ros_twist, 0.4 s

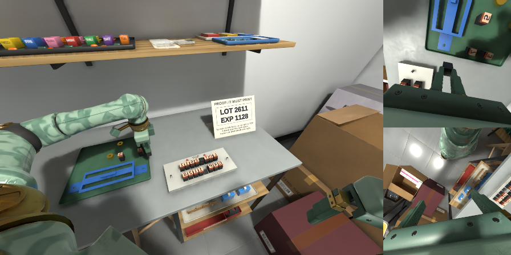R 328 -199 1057, -1 0 -100, 0 100 0, 110. L 407 371 916, 0 0 -100, 71 70 0, 17. Base. Head 26 40. Camera 158 37 1344, 69 33 -64, 43 -90 0

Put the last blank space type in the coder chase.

right_twist: {linear: {x: 0.000, y: 0.000, z: 0.000}, angular: {x: 0.00, y: 0.00, z: 0.00}}
right_gripper: {position: 0.110}
left_twist: {linear: {x: 0.063, y: -0.272, z: 0.009}, angular: {x: 0.01, y: 0.00, z: 0.02}}
left_gripper: {position: 0.000}
cmd_vel: {linear: {x: 0.000, y: 0.000}, angular: {z: 0.000}}
head: {pan: 0.00, tilt: 0.00}
